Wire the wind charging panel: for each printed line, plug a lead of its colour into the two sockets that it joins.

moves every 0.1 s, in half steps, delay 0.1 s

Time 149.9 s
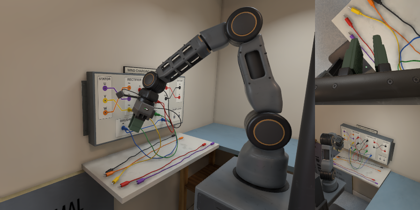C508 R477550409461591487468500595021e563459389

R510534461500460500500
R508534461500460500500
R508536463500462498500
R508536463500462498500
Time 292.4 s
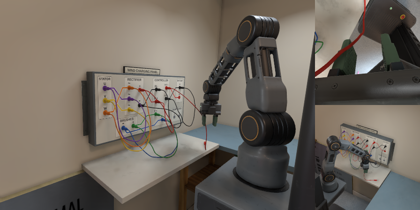C508 R567556468499600500600501495043e581458399

hold
hold
hold
hold
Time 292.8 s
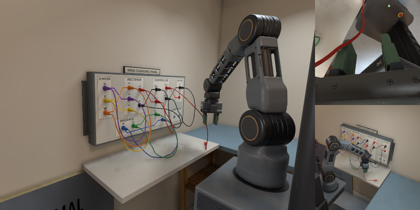C508 R568555467500600498600500497043e581458398

hold
R521506512508506499497
R543514526516514498500
R562520536522522498500
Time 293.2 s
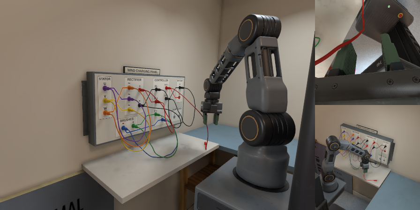C508 R569556468500600500600500496043e581458398

R569526541526524497491
R561542546530524495500
R547558545529522493495
R528566539527516491500
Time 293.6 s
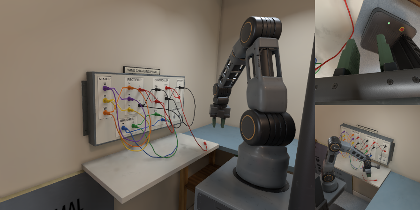C508 R583562476504598518598500479032e583459402

R514566533523512491500
R503564530521510494500
R493550525516506496500
R482534520510504499496
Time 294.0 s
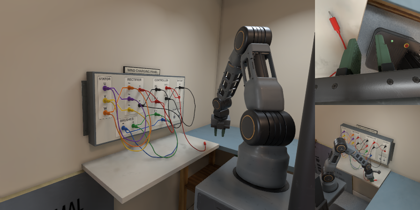C508 R587576484512593534595499469027e583463413

R478524518508504497500
R476524519508504497500
R466518520
R454512521502500500497
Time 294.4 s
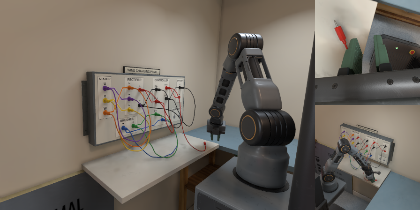C508 R582582488514591539594500466023e581467420

R448508520
R452508517
R471502511
hold
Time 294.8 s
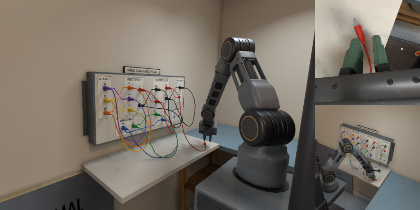C508 R572585492514591540594500466020e575470424

hold
R500500500
hold
R500500500500498500500
R500502502500490500500
